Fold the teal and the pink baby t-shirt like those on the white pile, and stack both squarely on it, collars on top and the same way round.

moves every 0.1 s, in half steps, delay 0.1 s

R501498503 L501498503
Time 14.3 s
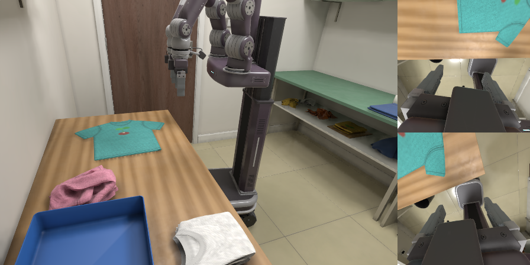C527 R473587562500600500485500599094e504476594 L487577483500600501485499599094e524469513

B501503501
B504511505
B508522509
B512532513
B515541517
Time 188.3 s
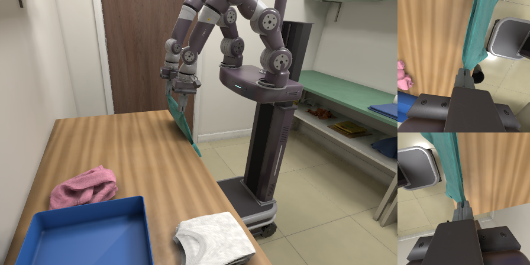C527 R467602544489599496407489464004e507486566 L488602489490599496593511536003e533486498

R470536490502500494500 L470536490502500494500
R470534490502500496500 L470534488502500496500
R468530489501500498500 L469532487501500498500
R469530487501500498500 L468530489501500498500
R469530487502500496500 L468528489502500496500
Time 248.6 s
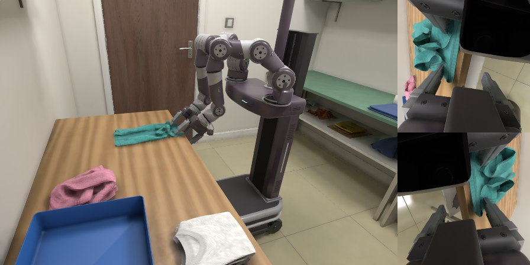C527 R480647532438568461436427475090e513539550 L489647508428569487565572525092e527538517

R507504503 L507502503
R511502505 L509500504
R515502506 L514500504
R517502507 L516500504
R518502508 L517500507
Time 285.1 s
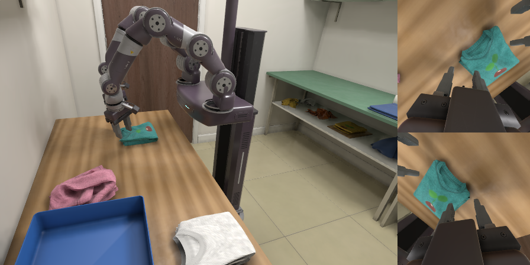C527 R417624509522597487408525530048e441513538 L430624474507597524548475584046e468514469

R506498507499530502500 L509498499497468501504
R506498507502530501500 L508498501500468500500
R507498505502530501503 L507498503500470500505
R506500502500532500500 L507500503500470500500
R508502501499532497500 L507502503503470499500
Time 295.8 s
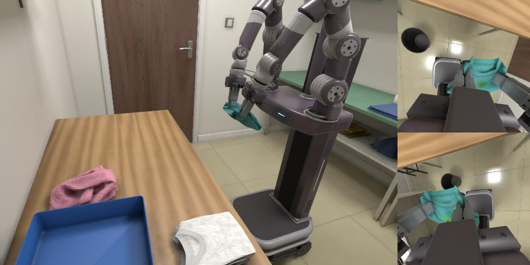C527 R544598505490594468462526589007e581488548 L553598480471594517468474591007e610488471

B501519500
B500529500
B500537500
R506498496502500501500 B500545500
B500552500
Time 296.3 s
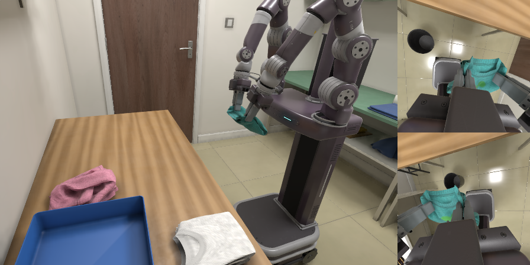C527 R549599491490594468463526589007e585488537 L557599467472594517468474591007e614488460

B501557500
R502498496 B501562500
B501566500
B501567500
B501568501
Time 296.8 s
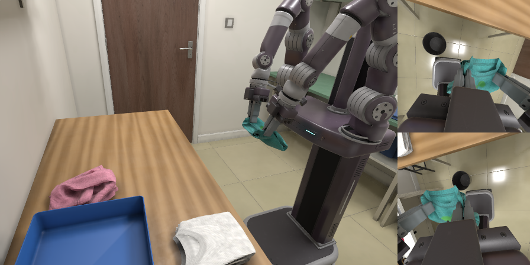C527 R561599460490594469463526589007e596488506 L569599435472594517468474591007e625488430

B500569501
B500568500
B501564500
B501560500
B501555500
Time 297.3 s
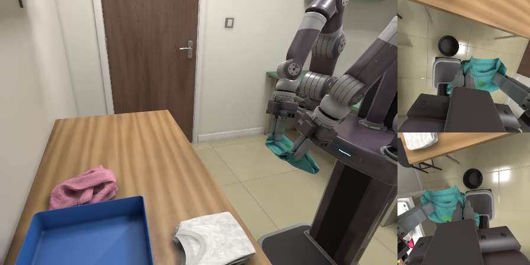C527 R574599425490595469462525589007e609488472 L583599401471594517468474591007e638488395

B501548500
B500541500
B500533500
B500525500
B500516500
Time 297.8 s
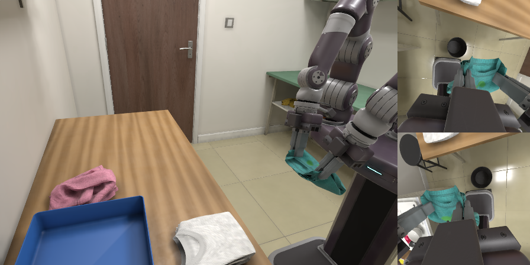C527 R582599403490595469462525589007e618488448 L591599379471594517468474591007e647488372

hold
hold
hold
hold
hold
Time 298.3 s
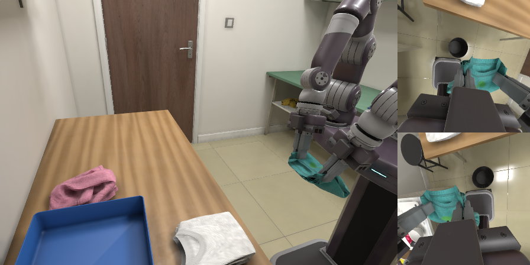C527 R583599402490594469463526589007e620488445 L591599377472594517468474591007e649488368

hold
hold
hold
hold
R475496487 L475498487
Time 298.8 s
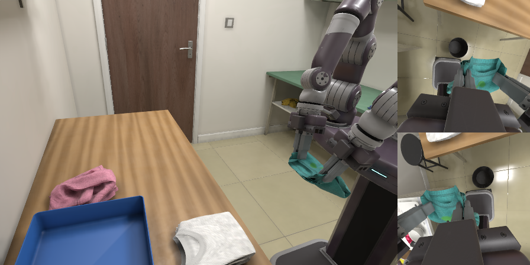C527 R583599401490595469463526589007e620488445 L591599377472594517468474591007e649488368

R448496474 L449496472
R438498468 L438496468
R440496468499500502500 L439496470
R442494472 L442496472499500502500
R446496473 L446496473
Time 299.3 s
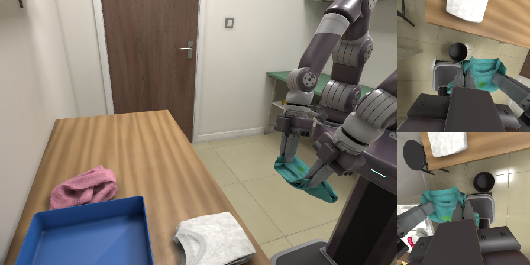C527 R569598394490594469462526589007e612490439 L577598370472594517468474591007e640491366

R447496471 L446496473
R447496471 L446496473499498502500
R448496474 L448496474
R450496475 L450496475498500504500
R452498476499502502500 L452498476
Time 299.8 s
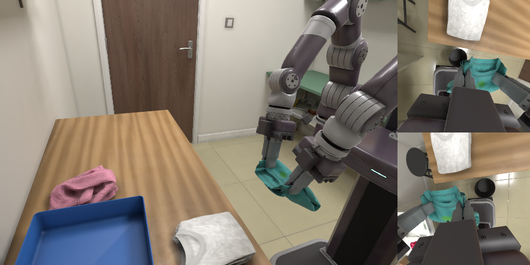C527 R554598386490594469462526589007e602495434 L562597362471594517468474591007e630495362

R453498478 L454498476
R453498478498500504500 L455498479
R455498479 L455498479
R456498480 L455498479
R456500480 L456500480
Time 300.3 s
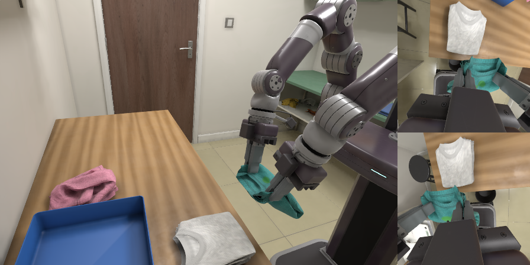C527 R540598380489594468462526589007e594501429 L549598355471594517468474591007e621501359

R459500479 L458502480
R461502479 L458502480497500503500
R460504481 L460502481
R459504483 L461504484
R462504482 L461506484
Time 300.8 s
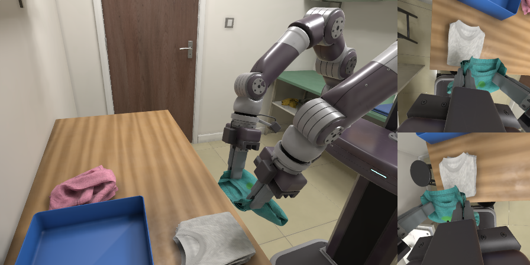C527 R528599374489594468462526589007e586508425 L537599350470594515468475592007e613508356

R464506483498500504500 L462506482
R463508485 L464506483501498503500
R465508485 L466508484
R468508484 L467510486499500502500
R468510484 L467510486
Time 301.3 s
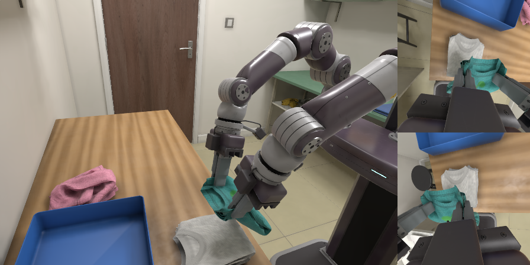C527 R518601369488594468462526589007e579517422 L527601344469594516468474591007e606517352

R469510487499502502500 L469510487
R472510488 L472510488
R483504493 L483504493
L496500498
hold
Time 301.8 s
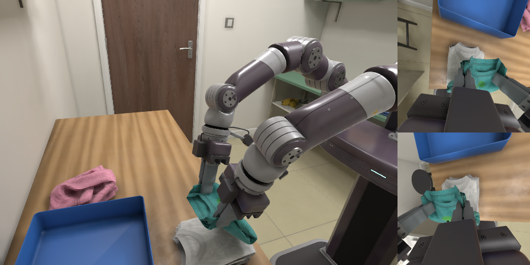C527 R511604366487594468463526589007e574526419 L519604341469594516468474591007e600526350

L504496502499500502500
L502498501
hold
hold
hold
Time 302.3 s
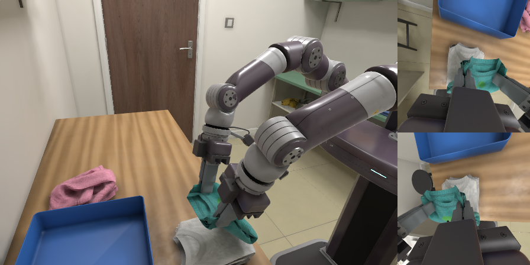C527 R511604366487594468462526589007e574526419 L519604341469594515468475591007e600526350

R507508503 L507508503
R513518505 L513518505
R511524505 L512522507
R507524505 L507522505
R501524503 L501524503
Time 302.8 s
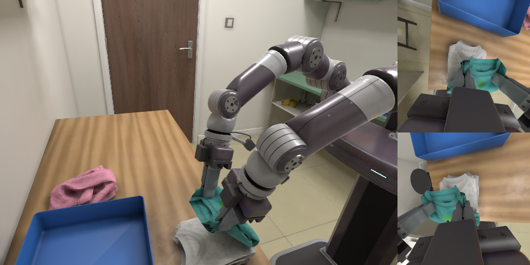C527 R513608367487594468463526589007e574526419 L521608342468594515468475591007e601526351

R496526498 L498526499
R493528497 L493528497
R489528495 L489528495
R488526497 L489526495
R488524497 L489526495
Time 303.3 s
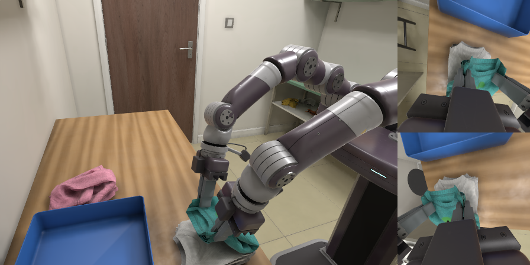C527 R510616366487594468462526589007e572532418 L519616342469594515468475591007e598531350

R491524496 L491524496
R493524497 L493524497
R493522497 L493522497
R492520499 L492520499
R494518500 L494518500
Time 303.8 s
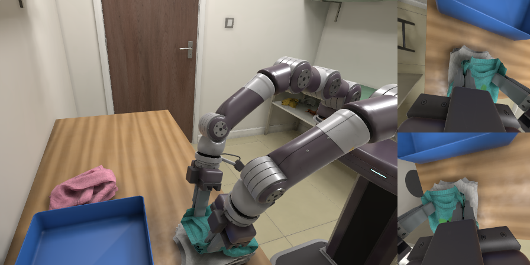C527 R507623365487594468462526589007e569540416 L516623340469594515468475591007e595539349

R494518498 L494516498
L496510498
R502502501
hold
L504498502
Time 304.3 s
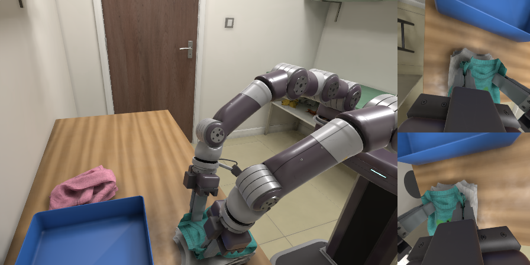C527 R506626364487594468462526589007e568544416 L514626340469594515468475591007e594544348

hold
R502500501 L502500501
R500506500 L500504500
R498510499 L500510500
R498512499 L498512499
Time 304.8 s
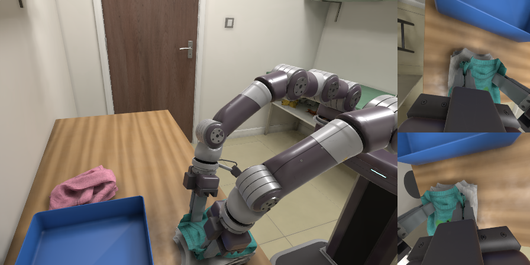C527 R506627364487594468462526589008e568545416 L514627340469594515468475591007e594544348

R500510500500500500505 L500510500500500500503
R499508502 L501508498
R498506504500500500508 L501508498500500500510
R500502506 L502504496
R499500508500500500510 L505502493500500500510
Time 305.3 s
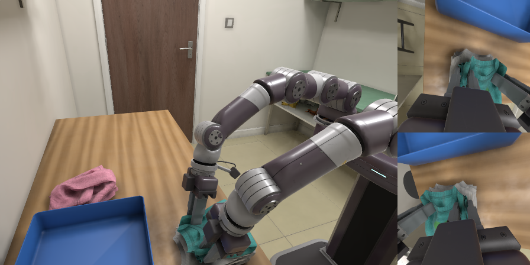C527 R505628364487594467462526589020e567547416 L514628339468594515469474591019e593546348

R498498510 L506500492
R498494510500500500510 L506500490500500500511
R498492510 L507496488
R498492510 L507494488
R499490513 L506490490
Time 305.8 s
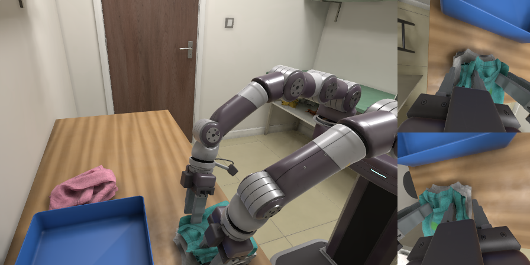C527 R504628367487594467462526589040e567546417 L515628337469594516469474591040e594546347

R499488513499500502504 L506488492500500500504
R499486513 L506486492
R497484512 L506482490
R497482512 L507480488
R497480512 L506482490
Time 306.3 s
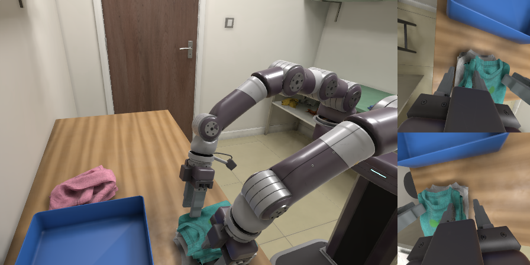C527 R503625370487593467462526589044e567543419 L516624334469594516469474591044e595544345

R501486509 L504488495
hold
hold
hold
hold
R504472506 L507472499499498502500
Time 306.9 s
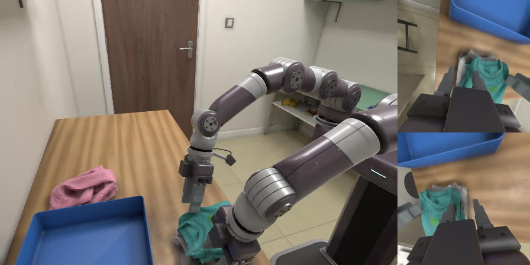C527 R502623371487593467462526589044e567541420 L516623332469594516469474591044e595542344

R505446513 L512446498
R510438517499500502500 L517436501499500502500
R515444517501500503500 L521444502497500501500
R518448518500500504500 L524450504497500503500
R526454522500502506500 L532454507496500505500
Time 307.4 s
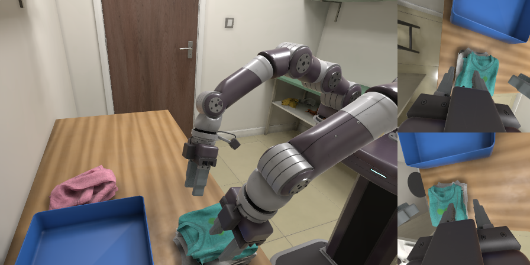C527 R504610374485593467462525589044e570531423 L520610332467593514468475591044e599531345

R535456525499502508500 L542456509495498507500
R545458527501500509500 L550458514495498507500
R552462530501500507500 L558462518496500505500
R552468530501502507500 L558468518494500504500
R535482521 L538480512
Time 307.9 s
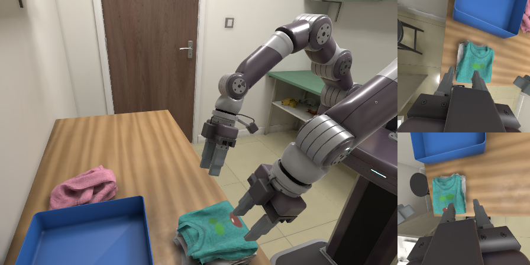C527 R515599382477592467461523589044e580512428 L532599335461592509469477592044e611513349

hold
hold
hold
hold
hold
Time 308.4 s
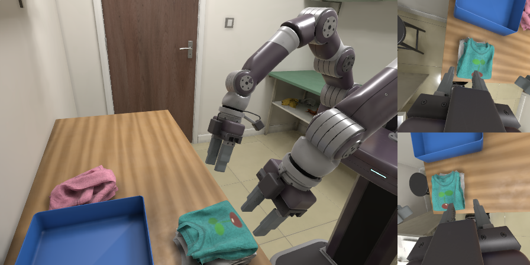C527 R518598383476592468461522590044e584508430 L535598336461592508469478592044e614509351

R506496502 L503496503
R504496502 L503496503
hold
hold
hold
B500498500
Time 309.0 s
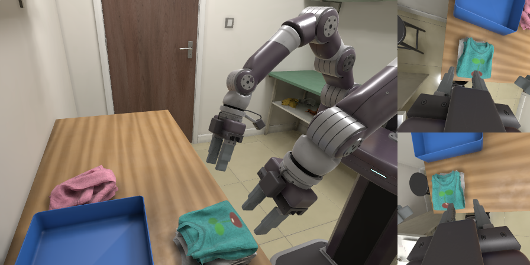C527 R518597384476592468461522590044e584508430 L536597337461592508469478592044e615508351

B500492500
B500483500
B499474500
B499466500
B499459500
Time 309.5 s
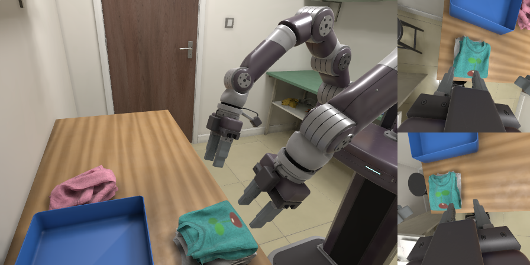C527 R516597389476592468461521590044e582508436 L533597343461592509469478592044e612508358

B499452500
R502498501 B499446500
B499441500
B499436500
B499433500
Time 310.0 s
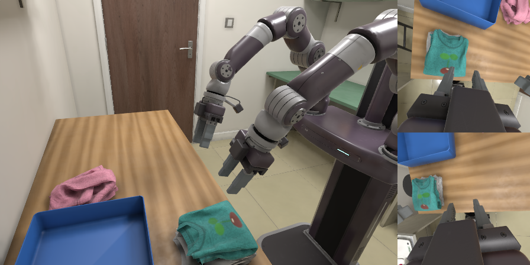C527 R507597415476592468461522590044e573508462 L524597368461592508469478592044e603508383

B499431500
B499430500
B499431500
L502498501 B499433500
B498435500
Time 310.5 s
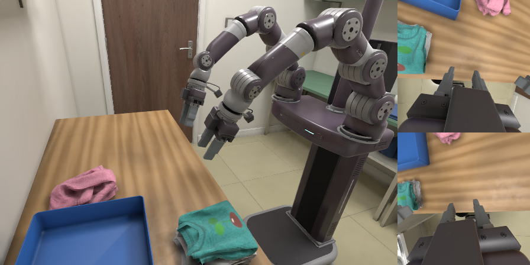C527 R493597451476592467461522590044e560508497 L511597404461592508469478593044e590508418

B498438500
B499443500
B500448500
B499455500
B499462500
